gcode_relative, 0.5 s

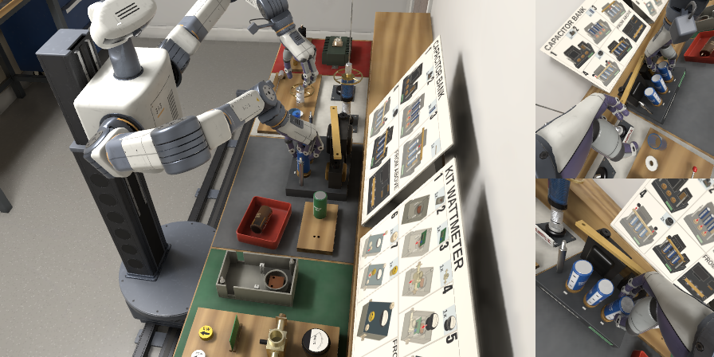R 522 -33 107, 2 1 -100, 99 15 2, 27, tips 15 26 124, 24 67 125, 6 68 124, -10 43 56, -22 42 51. L 478 193 200, 0 0 -100, -85 53 0, 50, tips 15 -14 124, 23 -79 125, 6 -79 125, -10 -41 66, -21 -39 60. Base. Camera 673 -1025 986, -18 70 -69, 98 19 -7

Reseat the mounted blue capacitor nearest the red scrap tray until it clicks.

T1 G91 G1 X-0.2 Y-0.6 Z-8.3 A0.0 B0.0 C0.0 S12.2
T2 G91 G1 X0.0 Y0.0 Z0.0 A0.0 B0.0 C0.0 S50.1
